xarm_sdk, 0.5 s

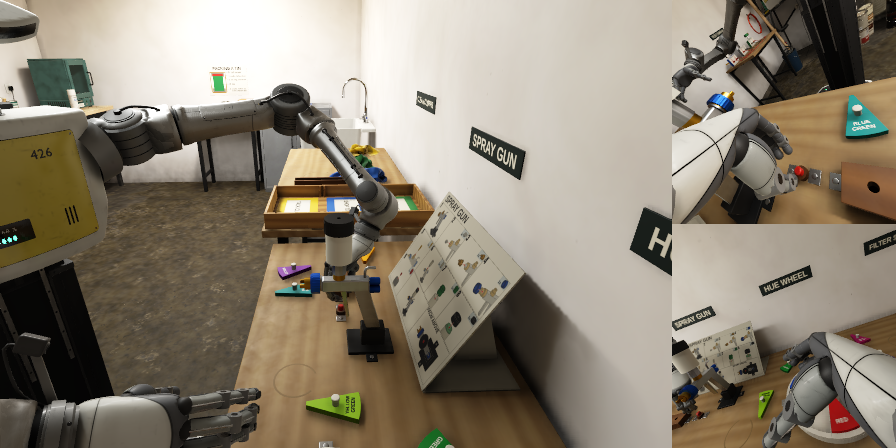R 616 -60 199, -8 84 -53, 97 18 13, 104, tips 9 -10 133, 25 112 135, 6 113 135, -11 113 131. L 553 406 67, -1 0 -100, 34 94 0, 29, tips 15 -27 134, 26 -71 135, 7 -73 135, -11 -43 71. Base. Camera 938 -295 596, -45 80 -40, 87 49 -1
right.set_servo_cartesian([616.0, -60.3, 199.5, 166.0, -56.6, 112.3])
right.set_gripper_position(850)
right.move_thumb(8.8, -10.0, 133.1)
right.move_index(24.9, 112.3, 134.9)
right.move_middle(6.5, 112.7, 135.3)
right.move_ring(-11.4, 113.1, 131.3)
left.set_servo_cartesian([552.8, 406.4, 66.9, -179.7, -0.6, 160.3])
left.set_gripper_position(242)
left.move_thumb(14.6, -26.6, 134.3)
left.move_index(25.5, -71.1, 135.1)
left.move_middle(6.6, -73.5, 135.3)
left.move_ring(-10.7, -43.3, 71.1)
base.move(0.0, 0.0, 0.0)

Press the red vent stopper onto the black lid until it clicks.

right.set_servo_cartesian([615.8, -60.5, 199.6, 166.0, -56.6, 112.3])
right.move_thumb(8.8, -9.9, 133.1)
right.move_index(24.9, 112.2, 134.9)
right.move_middle(6.5, 112.7, 135.4)
right.move_ring(-11.4, 113.0, 131.4)
left.set_servo_cartesian([552.7, 404.7, 54.4, -179.8, -0.2, 160.6])
left.set_gripper_position(203)
left.move_thumb(14.8, -30.6, 134.0)
left.move_index(25.4, -70.7, 135.1)
left.move_middle(6.6, -70.8, 134.8)
left.move_ring(-10.7, -43.3, 71.2)
